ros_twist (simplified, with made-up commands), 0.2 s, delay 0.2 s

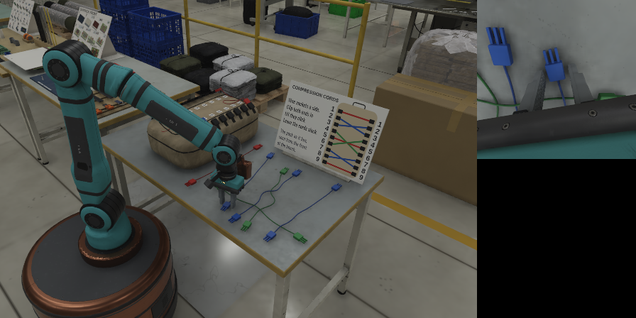R 479 -287 14, 0 0 -100, -59 80 0, 34. Camera 107 -1217 884, 34 76 -56, 91 -41 0

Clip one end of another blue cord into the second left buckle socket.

twist: {linear: {x: 0.000, y: 0.000, z: 0.000}, angular: {x: 0.00, y: 0.00, z: 0.00}}
gripper: {position: 0.000}
